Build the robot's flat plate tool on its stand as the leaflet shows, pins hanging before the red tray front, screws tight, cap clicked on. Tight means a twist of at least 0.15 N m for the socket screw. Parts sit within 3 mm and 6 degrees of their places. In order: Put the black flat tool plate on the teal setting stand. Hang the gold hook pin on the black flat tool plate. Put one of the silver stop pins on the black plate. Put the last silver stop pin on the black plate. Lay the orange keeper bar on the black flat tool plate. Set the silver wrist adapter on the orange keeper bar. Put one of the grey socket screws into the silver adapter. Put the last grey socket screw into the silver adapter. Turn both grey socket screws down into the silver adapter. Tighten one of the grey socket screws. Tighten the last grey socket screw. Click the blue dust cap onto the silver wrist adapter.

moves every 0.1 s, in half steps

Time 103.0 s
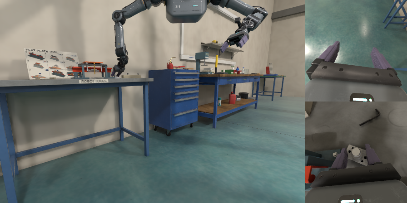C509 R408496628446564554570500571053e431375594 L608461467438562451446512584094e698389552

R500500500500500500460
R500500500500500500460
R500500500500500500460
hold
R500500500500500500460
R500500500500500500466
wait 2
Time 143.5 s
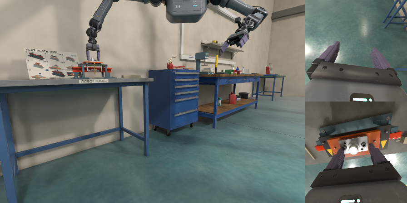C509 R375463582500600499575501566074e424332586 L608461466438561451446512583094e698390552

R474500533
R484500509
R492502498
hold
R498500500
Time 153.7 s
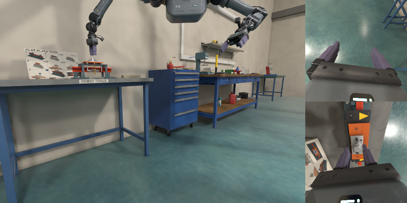C509 R375452586500600500578500438038e426322591 L608461467438562451446512584094e698389552

R515496514500466500500
R514498513500466500500
R512514511500468500500
R512532509500472500500
R509542506500482500500
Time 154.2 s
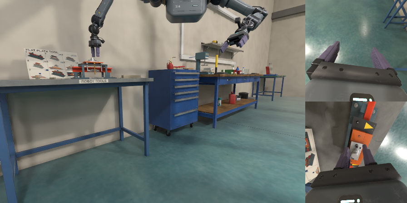C509 R379456589500600500593500463038e426322590 L608461467438562451446512583094e698389552

R503542503
R502538500
R500530500500500500500
R500516500
hold
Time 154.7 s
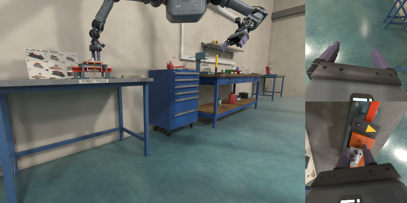C509 R379463589500600500593500464038e425330590 L608461467438562451446512583094e698389552

hold
R500500500500500500462
hold
hold
hold
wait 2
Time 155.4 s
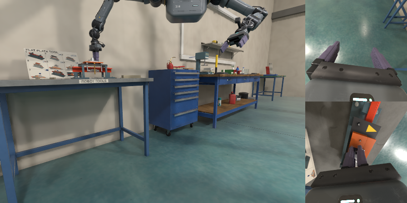C509 R379463589500600500593500464011e425330590 L608461467438562451446512584094e698389552

hold
hold
R502500498500544500500
R505500497500590500500
R505500495500606500500
R506500493500604500500
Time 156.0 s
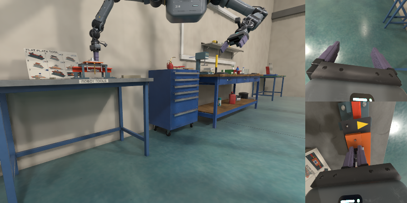C509 R380463589499600500562501422012e425330592 L608461467438562451446512584094e698389552

R504500493498590500500
R503500495498568498500
R503500497498536498500
R500500498500512500514
R500500498500502500508
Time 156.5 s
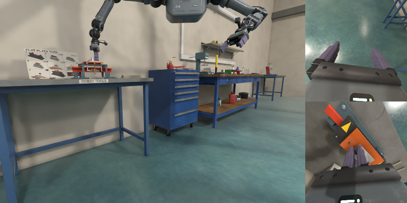C509 R380463588500600500516500401012e425330593 L608461467438562451446512584094e698389552

hold
hold
hold
hold
R500500502500496500500
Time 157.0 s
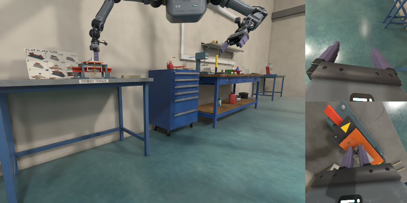C509 R380463588500600500516500401020e425330593 L608461467438562451446512583094e698389552

R500500502500474500500
R499500504500448500500
R497500505500422500500
R495500505500402500500
R495500505500394500500
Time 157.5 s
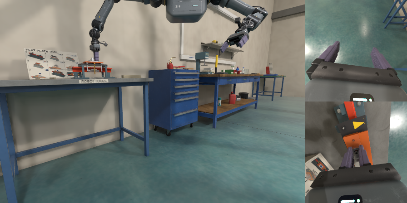C509 R380463589500600500567500425020e425330592 L608461467438562451446512583094e698389552

R495500505500402500500
R497500503500440500500
R500500500500478500480
hold
hold
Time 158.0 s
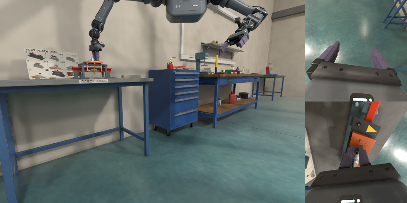C509 R379463589500600500594500465020e425330590 L608461467438562451446512583094e698389552

hold
hold
hold
R500500500500508500500
R502500498500546500500
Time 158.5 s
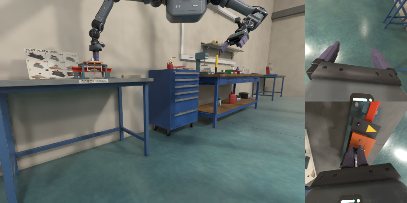C509 R379463589500600500593500462012e425330590 L608461467438562451446512584094e698389552

R505500497500586500500
R505500495500604500500
R505500495500604500500
R503500495500588500500
R501500494498568500500
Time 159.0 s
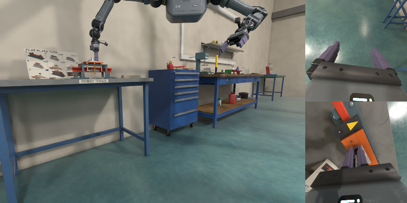C509 R380463588500600501532501405012e425330593 L608461467438562451446512584094e698389552

R501500496498538500500
hold
R500500498500502500500
hold
hold
R500500498500500500514
R500500498500500500512
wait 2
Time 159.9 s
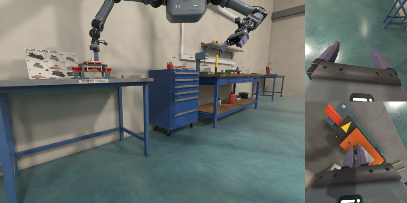C509 R380463588500600500515500401012e425330594 L608461467438562451446512584094e698389552

hold
hold
hold
hold
R500494502
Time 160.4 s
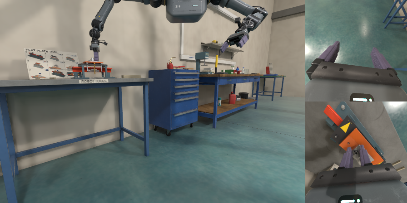C509 R380463588500600500515500401024e425330594 L608461467438562451446512583094e698389552

R502472502500498500500
R505452505502496498530e509454498
R518466520507488495500
R535494536512478490500
R548514545515472489500
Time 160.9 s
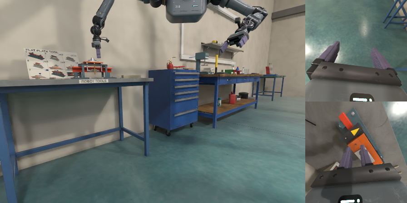C509 R385457594504600507528506404034e426323593 L608461467438562451446512583094e698389552

R547522547515470489500
R547528547517470487500
R549528549517470487500
R549526549517468487500
R547526549517468489500
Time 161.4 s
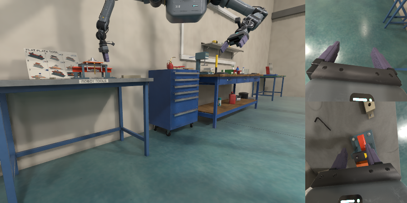C509 R399464607510596524556515418054e425327590 L608461467438562451446512583094e698389552

R547526549517470489500
R546526551517470487500
R545526549517470487500
R545526549517470489500
R545526549517468489500
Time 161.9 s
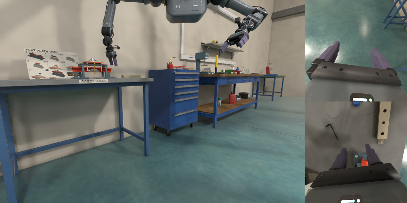C509 R411472621511590542578518441054e424335589 L608461467438562451446512583094e698389552

R545524549517468489500
R545524549517470489500
R545526549517470487500
R545526549517470487500
R545524549517468489500
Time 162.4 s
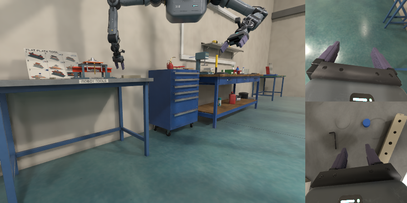C509 R423479634506581558594516469054e424346590 L608461467438562451446512583094e698389552

R543524546517468489500
R543526546517470489500
R543526546517470489500
R543524548517470489500
R541524546517468489500
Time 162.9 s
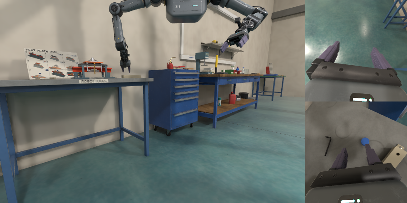C509 R435485647494571571600508501054e426361592 L608461467438562451446512583094e698389552

R539524545517470489500
R535520538514476491500
R525514528510480494500
R514506513505488497500
R503502505
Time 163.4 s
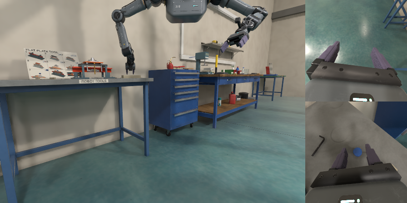C509 R442489655485564575598500519054e430373594 L608461467438562451446512583094e698389552

hold
hold
R501510504
R500522510
R499526512
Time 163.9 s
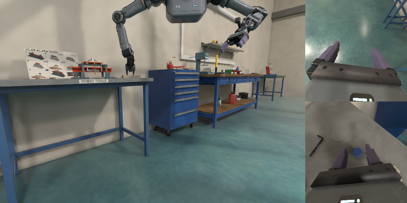C509 R442493656485564575598500519054e431375595 L608461467438562451446512584094e698389552

R497524512
R497524512
R500522510
R501514506
hold
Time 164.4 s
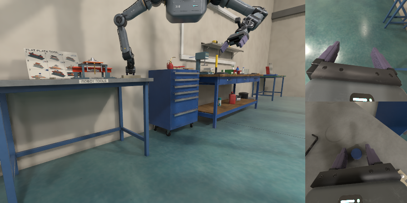C509 R442498659485564575598500519054e434381596 L608461467438562451446512584094e698389552

hold
R500498500500500500460
R500500500500500500460
R500500500500500500460
R500500500500500500460
R500500500500500500467
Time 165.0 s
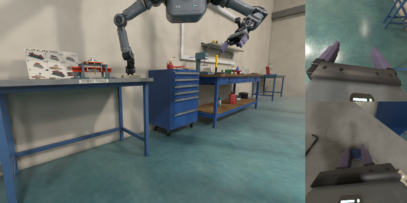C509 R442498659485564575598500519031e434381596 L608461467438562451446512584094e698389552

hold
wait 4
R495474495
R486452487500496500500
R464446468500490500500
R448454448500484500500
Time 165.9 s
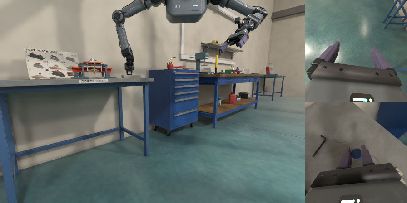C509 R438489655483565574597500523031e430373595 L608461467438562451446512584094e698389552

R438458436502480500500
R435458433502480500500
R435458433500480500500
R432458434500478500500
R433460432500478500500
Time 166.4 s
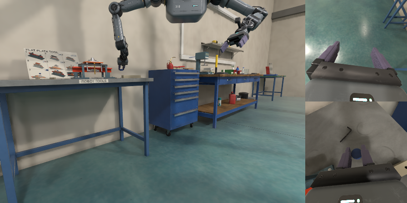C509 R420478637469564570591500541031e426360590 L608461467438561451446512583094e698389552

R435460433500478500500
R433460432500478500500
R433460432500478500500
R433460430500480502500
R435458431502480502500
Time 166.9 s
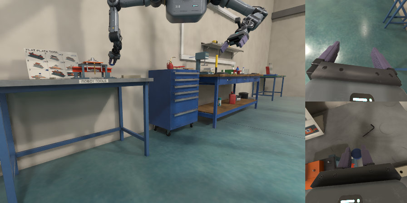C509 R402466618455564562581500559031e424349588 L608461467438562451446512583094e698389552

R435458431500478500500
R433458432500478500500
R433460430500478500500
R435462431500478500500
R435464431500478502500
